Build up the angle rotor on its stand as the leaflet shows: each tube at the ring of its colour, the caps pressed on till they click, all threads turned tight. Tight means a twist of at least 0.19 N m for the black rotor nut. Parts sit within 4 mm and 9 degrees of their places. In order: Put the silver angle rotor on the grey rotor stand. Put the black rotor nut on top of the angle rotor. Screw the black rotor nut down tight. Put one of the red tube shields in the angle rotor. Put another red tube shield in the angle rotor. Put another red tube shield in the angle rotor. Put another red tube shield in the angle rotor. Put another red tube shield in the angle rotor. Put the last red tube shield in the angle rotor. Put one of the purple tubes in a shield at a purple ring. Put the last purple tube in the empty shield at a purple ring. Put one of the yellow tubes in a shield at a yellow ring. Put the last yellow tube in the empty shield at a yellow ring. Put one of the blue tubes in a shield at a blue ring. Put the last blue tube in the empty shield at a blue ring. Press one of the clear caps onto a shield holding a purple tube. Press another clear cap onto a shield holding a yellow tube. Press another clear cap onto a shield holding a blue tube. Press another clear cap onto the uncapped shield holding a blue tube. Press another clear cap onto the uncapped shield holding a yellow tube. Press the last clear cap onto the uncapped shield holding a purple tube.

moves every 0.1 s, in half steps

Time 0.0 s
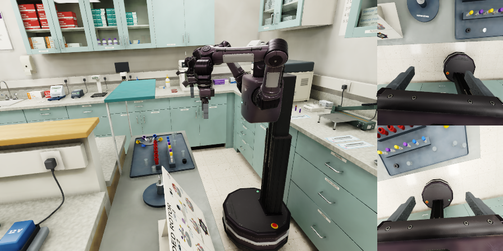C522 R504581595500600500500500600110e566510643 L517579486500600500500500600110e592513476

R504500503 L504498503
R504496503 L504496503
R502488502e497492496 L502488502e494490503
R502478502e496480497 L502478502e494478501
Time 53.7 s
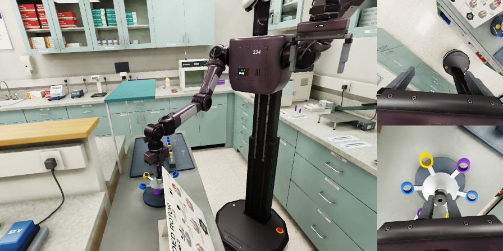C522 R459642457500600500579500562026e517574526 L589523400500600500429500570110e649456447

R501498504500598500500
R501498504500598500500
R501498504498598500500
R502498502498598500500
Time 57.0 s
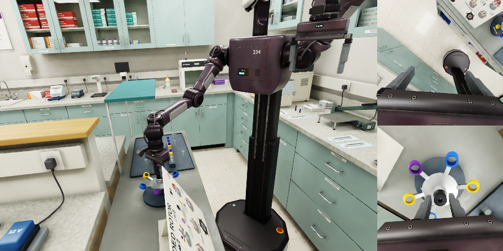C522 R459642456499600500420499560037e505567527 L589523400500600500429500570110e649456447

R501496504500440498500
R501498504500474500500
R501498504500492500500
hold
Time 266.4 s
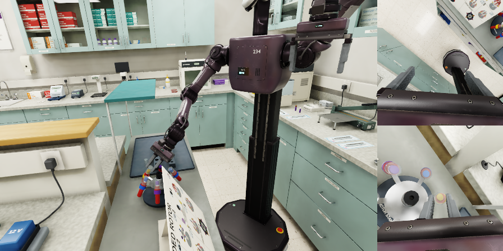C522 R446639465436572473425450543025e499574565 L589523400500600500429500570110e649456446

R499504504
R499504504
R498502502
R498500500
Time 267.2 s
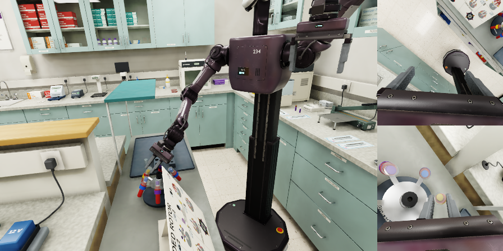C522 R445641464436572473425450543025e500574564 L589523400500600500429500570110e649456446

R498500500506504497500
R498500500509506495500
R500500502511506493500
R499500504513508494500
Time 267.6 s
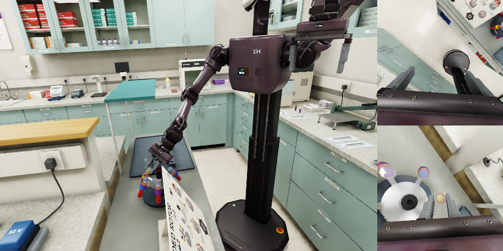C522 R445641464437575479425450543025e500575560 L589523400500600500429500570110e649456446

R499502506511508493500
R501502504
R501502504
R499504506
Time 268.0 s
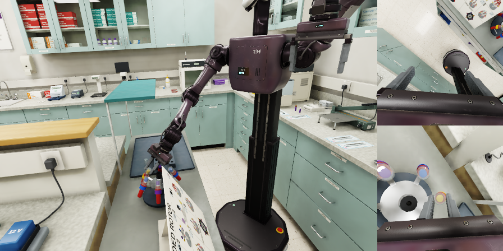C522 R445642464439578486425450543025e501575557 L589523400500600500429500570110e649456446

R497508508
R495508505
R497508504
R495510505
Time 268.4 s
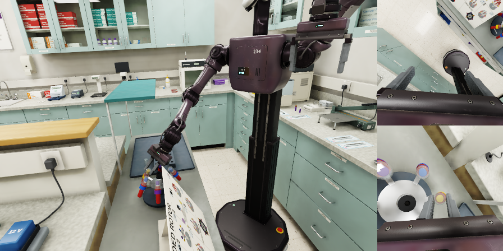C522 R444643464439578485425450543025e501575557 L589523400500600500429500570110e649456446

R493514507
R493516509502500498500
R491518509
R491520509
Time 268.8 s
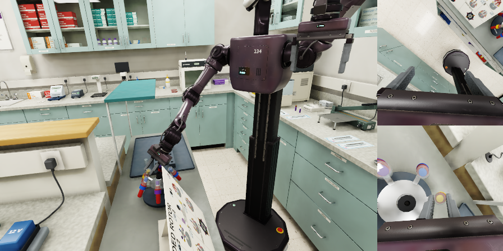C522 R444643464439578485425450543025e501575556 L590523400500600500429500570110e649456446

R498502502500500500500
R497502504
hold
hold
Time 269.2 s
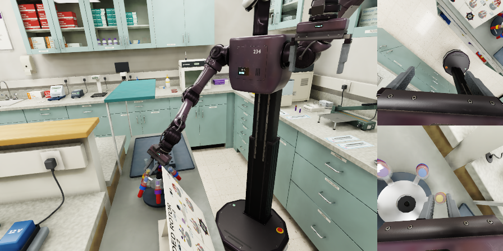C522 R444643464439578485425450543025e501575557 L589523400500600500429500570110e649456446

hold
hold
R499502506
R501500506
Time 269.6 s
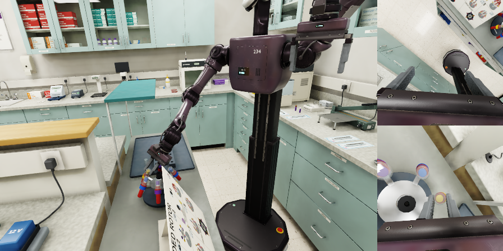C522 R444643464439578485425450543025e501575557 L589523400500600500429500570110e649456446

R503500508
R503500508500500500512
R503500508
hold
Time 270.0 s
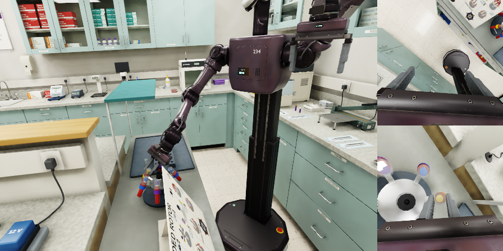C522 R444643465439578485425450543025e501575558 L589523400500600500429500570110e649456446

hold
hold
hold
R502494500
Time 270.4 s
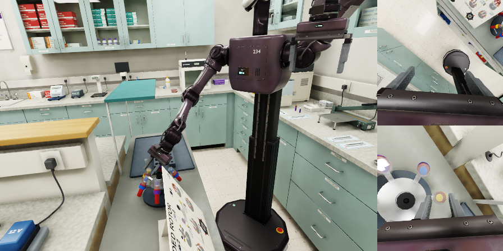C522 R444643465439578485425450543037e501575558 L589523400500600500429500570110e649456446

R513472494
R523452495496500497500
R518452529489502494500
R501466569481506493500
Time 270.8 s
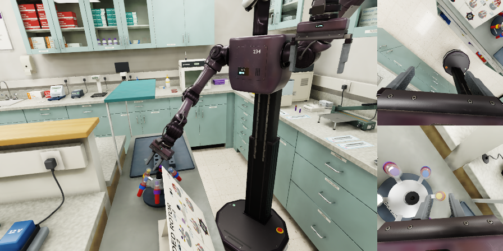C522 R447637465440578483424452544037e502576564 L589523400500600500429500570110e649456446

R484490591475506491500
R471514597475506491500
R467528596475506491500
R465532594477506491500e524490574
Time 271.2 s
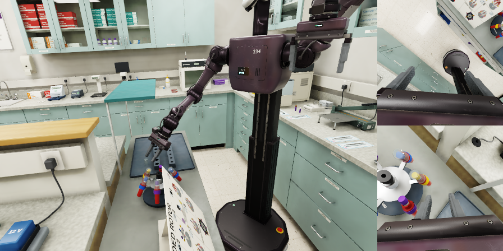C522 R442637487445578470424468556037e509578584 L589523400500600500429500570110e649456446

R465534592477506491500
R465534592477506493500
R467534592477504493500
R467534592477504491500
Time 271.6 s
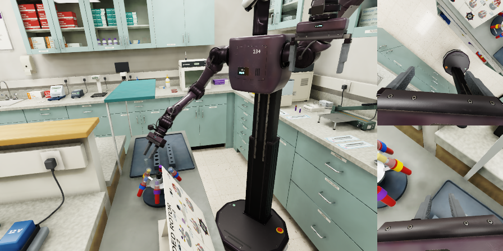C522 R434645507449575459425484564037e513574598 L589523400500600500429500570110e649456446

R467536590479506491500
R470540585481504493500
R477542565485504494500
R486536544488504496500
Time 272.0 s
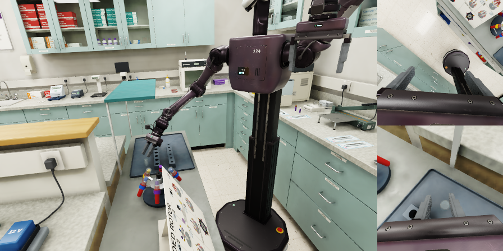C522 R428653524452572450426496567037e515572603 L589523400500600500429500570110e649456446

R495520522
R501506506498500500500
hold
R502498500
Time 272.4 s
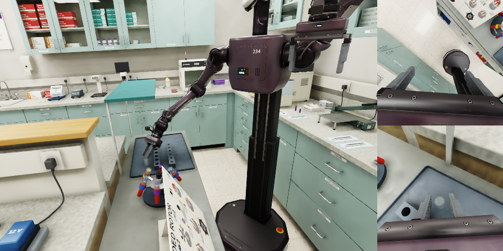C522 R427657527452571448427501568037e515572602 L589523400500600500429500570110e649456446

R502500500
R502516498
R505530497
R504532499
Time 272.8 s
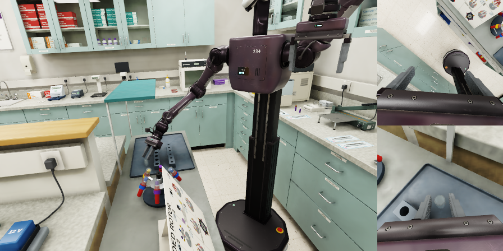C522 R427660527452571448427501568037e515574600 L589523400500600500429500570110e649456446

R504530501
R502518500
R502508500
hold
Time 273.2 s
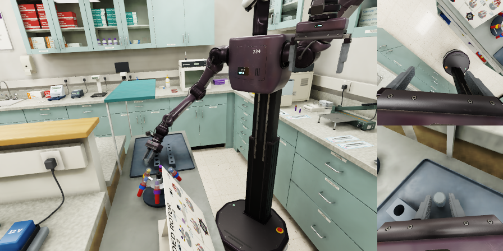C522 R427665527452571448427501568037e515575597 L589523400500600500429500570110e649456446

hold
R502498502502500500479
hold
hold
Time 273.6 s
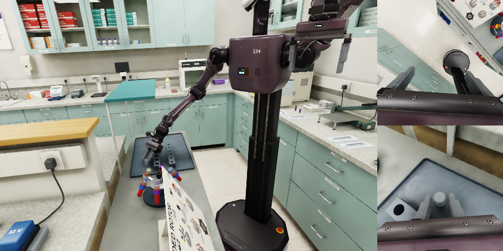C522 R427665527452571448427500568032e515575597 L589523400500600500429500570110e649456446

hold
hold
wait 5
R504498501
hold
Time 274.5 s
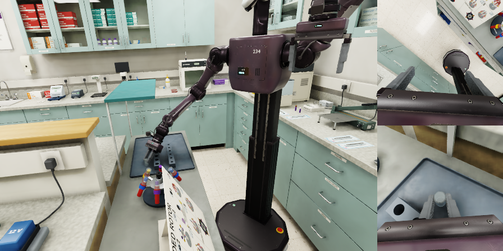C522 R427665527452571448427500568024e515575597 L589523400500600500429500570110e649456446

hold
hold
R505472493502500500500
R511446481504498499500
R524436459510498499500
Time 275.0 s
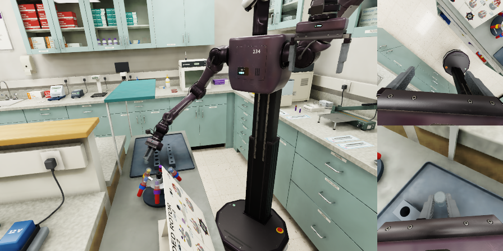C522 R428661526452572449427499568024e515574600 L588523400500600500429500570110e649456446

R535438434514496500500
R541444423518494498500
R542448417518494498500
R542454415518494498500
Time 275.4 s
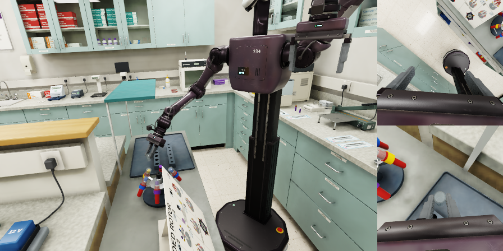C522 R436648509455578457424491565024e514574598 L589523400500600500429500570110e649456446

R542456415521494497500e475514446
R542456415521494497500
R544454417520494499500
R546456415518494498500
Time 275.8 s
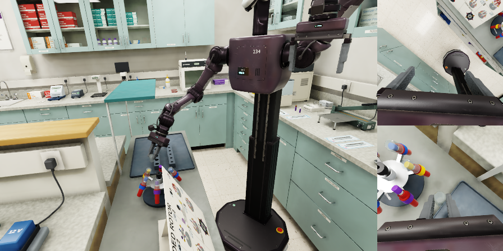C522 R444639492457584467421484560024e510578585 L589523400500600500429500570110e649456446

R544458415520496499500
R546464415523494497500
R547474420521494497500
R540498447516496498500
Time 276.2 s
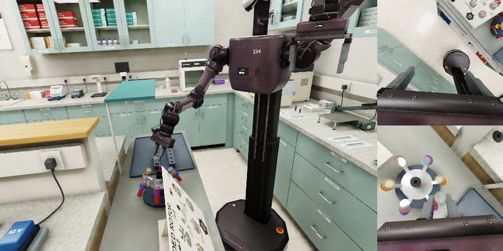C522 R455631471460590480418475552024e509581564 L589523400500600500429500570110e649456446

R527520477512496500500
R515518496 L501498506
R503506505
R501500506500500500500
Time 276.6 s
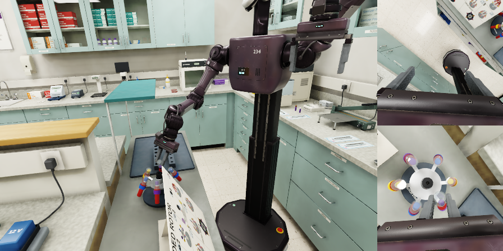C522 R459634467461591485417472549024e508580560 L589523400500600500429500570110e650456446

hold
hold
hold
hold
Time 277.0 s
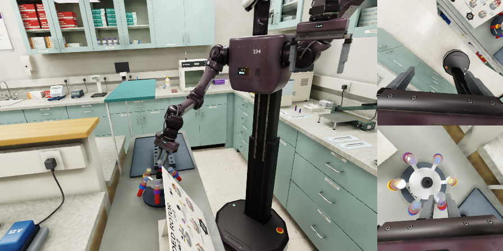C522 R459634468461591485417472549024e508580560 L589523400500600500429500570110e649456446

R499500504
R499504506
R501508508
R503508510498500502500
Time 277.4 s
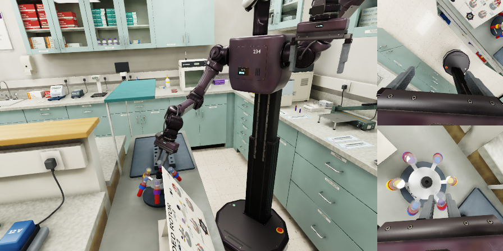C522 R459635468461591485417472549024e508580560 L589523400500600500429500570110e649456446

R503508508495498503500
R501506508494498503500
R501506508494498503500
R501506508494498503500
